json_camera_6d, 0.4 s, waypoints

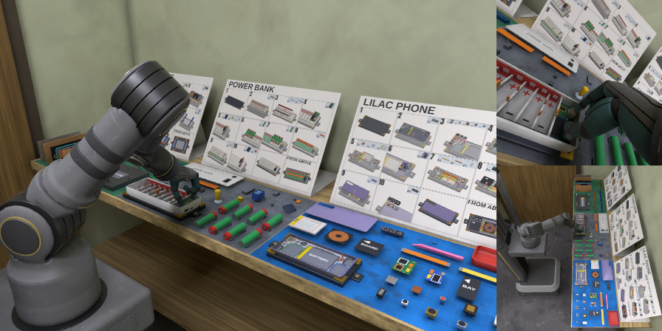R -158 82 1026, -1 85 53, 78 -32 54, 11, tips 12 23 105, 13 56 106, 5 37 62. Base. Camera 494, -2 -93 -37
{"arm": {"position": [-0.158, 0.082, 1.026], "rotation": [-0.626, -0.419, 0.658, 0.780, -0.322, 0.537], "gripper": 0.011, "thumb": [0.012, 0.023, 0.105], "index": [0.013, 0.056, 0.106], "middle": [0.005, 0.037, 0.062]}, "base": [0.000, 0.000, 0.000]}

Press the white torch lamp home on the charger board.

{"arm": {"position": [-0.155, 0.087, 1.029], "rotation": [-0.626, -0.418, 0.658, 0.780, -0.323, 0.537], "gripper": 0.011, "thumb": [0.012, 0.023, 0.105], "index": [0.012, 0.056, 0.106], "middle": [0.005, 0.037, 0.063]}, "base": [0.000, 0.000, 0.000]}
